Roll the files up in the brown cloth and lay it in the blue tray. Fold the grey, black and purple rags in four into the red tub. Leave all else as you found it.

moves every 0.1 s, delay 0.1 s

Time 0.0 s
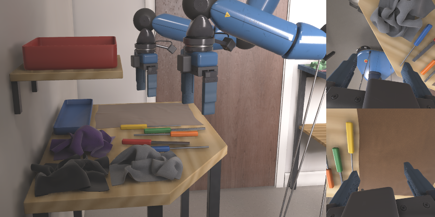C516 R483577576500600500463500593094e562529576 L517563477500600500462500593094e594525476

hold
B500497499
B501490495
B502481491
B503471487
R498502504 B503463483
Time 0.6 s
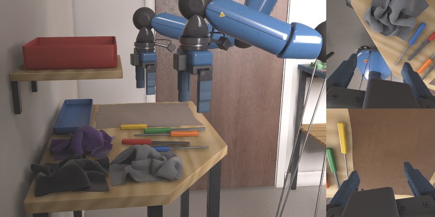C516 R482577583500600501464499593094e561529581 L513563483500600501464499593094e591525481

B503455479
B504450476
B504446474
B504444473
B504443473
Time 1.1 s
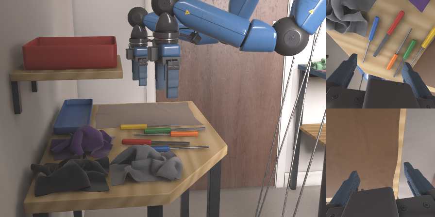C516 R474577622500600500473500596094e554529610 L497563520500600500473500596094e576525508

B504444473
B504446474
B504449476
B504454478
B503461482
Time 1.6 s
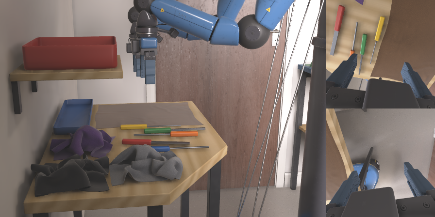C516 R471577666500600500483500598094e549529646 L484563562500600500482500598094e561525542

B503469485
B502478489
B501488494
hold
hold
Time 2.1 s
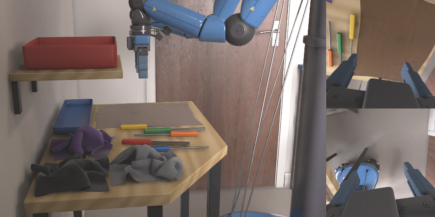C516 R471578685500600499487501599094e548529665 L479563581500600499487501599094e554525560

hold
hold
hold
hold
hold
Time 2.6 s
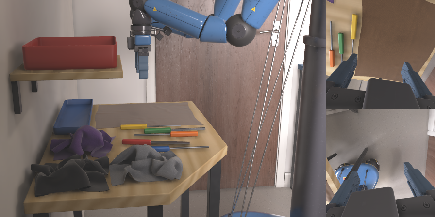C516 R471577684500600500487500599094e548529664 L479563579500600500487500599094e554525560

hold
hold
hold
L500506493500500500495
L500512485500501500500
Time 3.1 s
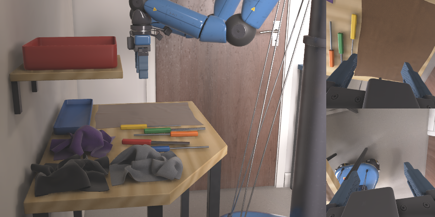C516 R471577684500600500487500599094e548529665 L479563579500600500487500599094e554525560

L500519476
L500524469500502500500
L500527466
L500527466500502500495
L500528468
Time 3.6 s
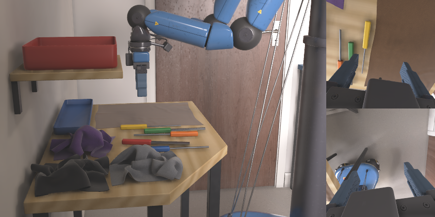C516 R471577684500600500487500599094e548529665 L479576564500600500489500599084e558527555

L501531472499501501495
L500535482
L500538491500500500495
L500533497
L500523499500500501495
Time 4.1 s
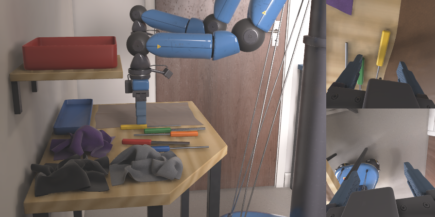C516 R471577684500600500487500599094e548529665 L479595553501600500491500600074e559528550

L500511500
L503510501500500500495
L503509501501500499500
L503509500502500499495
hold
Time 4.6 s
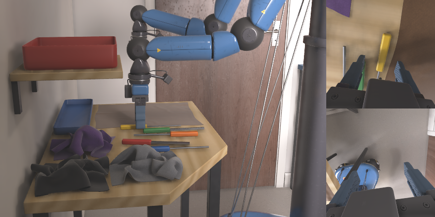C516 R472577684500600500487500599094e548529665 L479597553500600498491502600059e558527551

L503509500503500500495
hold
L503509501502500499495
hold
L502509501502500500495
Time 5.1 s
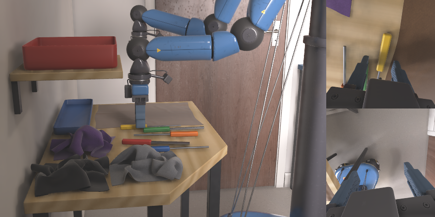C516 R472577684500600500487500599094e548529665 L479597553500600498491502600049e558527551

hold
L503509501503500500495
hold
L503510500502500499495
hold
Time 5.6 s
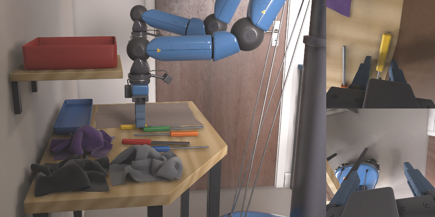C516 R472577684500600500487500599094e548529665 L479597553500600499491501600035e558527550

L503510500502500500495
hold
L503510500501500500495
hold
L503510500502500499495
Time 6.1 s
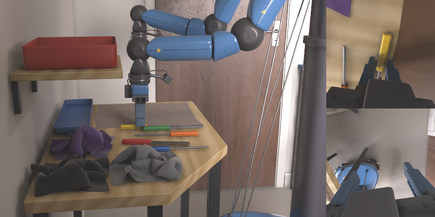C516 R472577684500600500487500599094e548529665 L479597553499600498491502600025e558527550

hold
L502510500501500500495
hold
L503510500501500500495
hold
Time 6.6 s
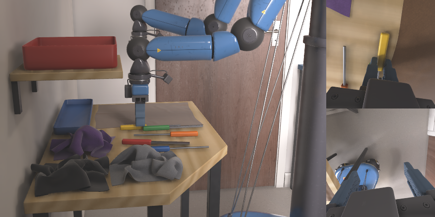C516 R472577684500600500487500599094e548529665 L479597553499600499491501600016e558527550

hold
hold
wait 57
L503504501501498499518
L503499500501496499500
L500495499501497500500
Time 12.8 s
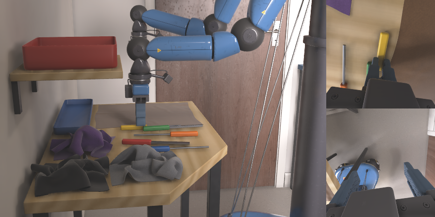C516 R472577684500600500487500599094e548529665 L479597553500600499489501599011e558527550

L498492500
L495493499
L492496498
L491500498
L491503499
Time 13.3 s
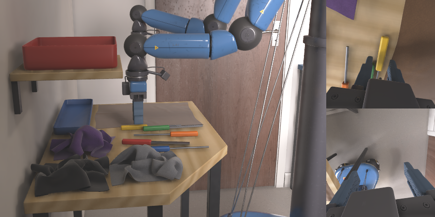C516 R472577684500600500487500599094e548529665 L477595552500600500487500599034e557527550

L494506500
L499508500
L501509500
L501509500
L500505500
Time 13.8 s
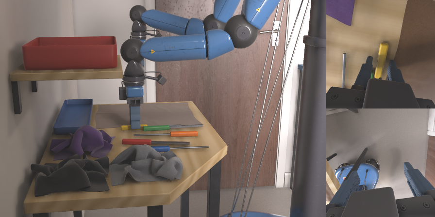C516 R471577684500600500487500599094e548529665 L475599552500600500487500599034e553525550

hold
hold
L500500500500499500495
hold
hold
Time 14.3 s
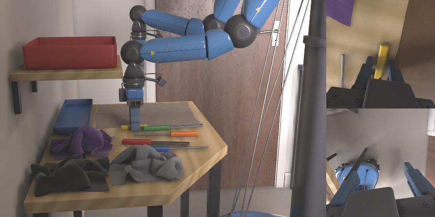C516 R471577684500600500487500599094e548529665 L475600552500600500486500599034e553525550

hold
hold
L500500500500500500495
hold
L500500500500500500495
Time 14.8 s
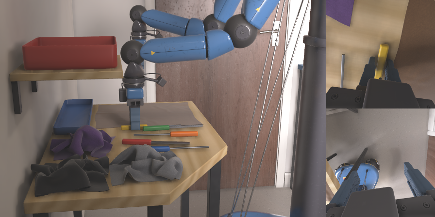C516 R471577684500600500487500599094e548529665 L475600552500600500486500599024e553525550

hold
L500500500500500500495
hold
L501500500500500500495
hold
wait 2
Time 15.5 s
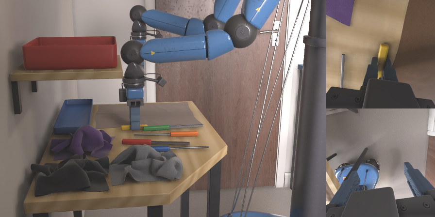C516 R471577684500600500487500599094e548529665 L475600552500600500486500599015e553525550

L500500500
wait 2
L500491500
L500481500
L500471501500499500500
L500466502500497500500
L499474506500491500500
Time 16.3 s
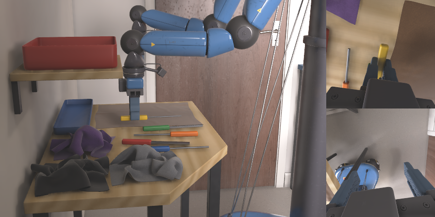C516 R471577684500600500487500599094e548529665 L474590552500600500485500599015e554526550

L498487510500485499500
L497495511500483499500
L496498511500482500500
L497500512500482500500
L498500512501483500500
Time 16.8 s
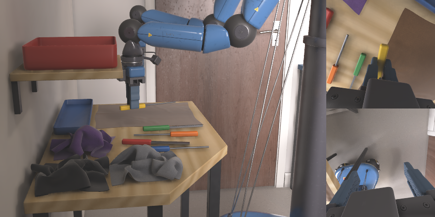C516 R471577684500600500487500599094e548529665 L473584558500600500457500590015e553525552

L498499511501483501500
L497499511500482501500
L497500512500482500500
L497500512500483500500
L497500512500483500500
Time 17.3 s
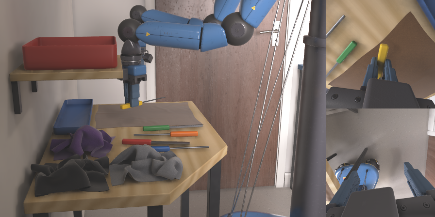C516 R471577684500600500487500599094e548529665 L472584564500600500429500570015e551524554

L498500511500482500500
L498499511500482500500
L498499511500482500500
L497499511500482500500
L497500512501483500500
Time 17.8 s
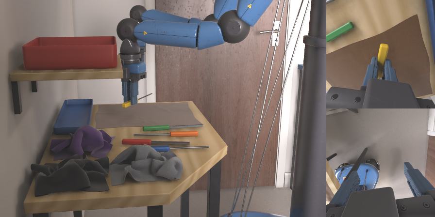C516 R471577684500600500487500599094e548529665 L470584570500600500409500542015e549522557

L497500512501483500500
L498500511500482500500
L497499511500482500500
L498499511500483500500
L498502512500483500500
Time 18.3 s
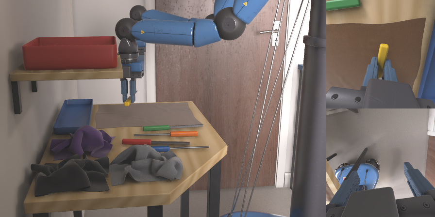C516 R471577684500600500487500599094e548529665 L468584577500600500400500509015e547520560

L498507511500483500500
L498520507500488500500
L499531504500494500500
L500530502
L500521500
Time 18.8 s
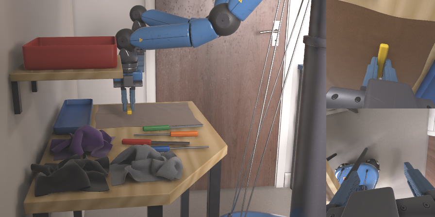C516 R471577684500600500487500599094e548529665 L468595581501600500401501487015e543517562

L500511500
L500503500500500501512
hold
L501499500
hold
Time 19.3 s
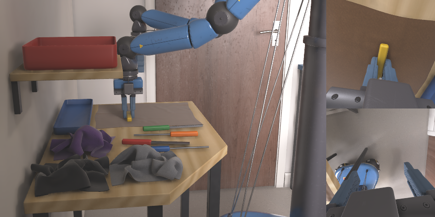C516 R471577684500600500487500599094e548529665 L467599581500600500401500487015e542516563

hold
hold
hold
hold
L500491500
L500481499
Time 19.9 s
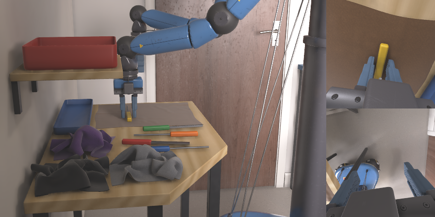C516 R471577684500600500487500599094e548529665 L468599581500600500401500487027e542516563

L502472498500502500500
L504469496500505500503
L507478493500511500500
L511491490500516499500
L512499488500517499500
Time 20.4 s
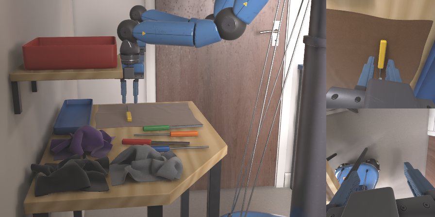C516 R471577684500600500487500599094e548529665 L470586579499600500400499499027e547520561

L511500488500517500500
L511500488500518500500
L511500489500518500500
L512500489500517500500
L512500488499517500500
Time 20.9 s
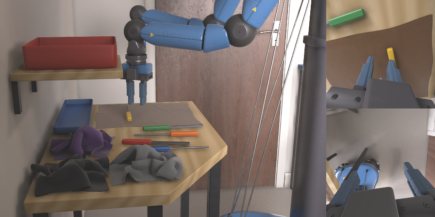C516 R471577684500600500487500599094e548529665 L476586572500600501406499533030e554525557

L511500488499518500500
L511500489500518499500
L512500488500517499500
L511500488500517500500
L511500488500517500500
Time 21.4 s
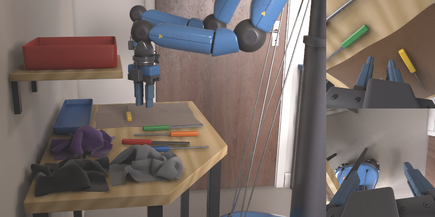C516 R471577684500600500487500599094e548529665 L482586566500600500422500562030e561529554

L512500489500517500500
L512500489500517500500
L511500488500518500500
L511500488500518500500
L511500488500517500500
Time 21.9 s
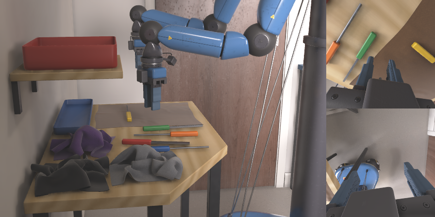C516 R471577684500600500487500599094e548529665 L489586559500600501447500585030e568531552

L512500489500517500500
L512500489500518500500
L512502488499518500500
L510505489499516500500
L507519492500511500500
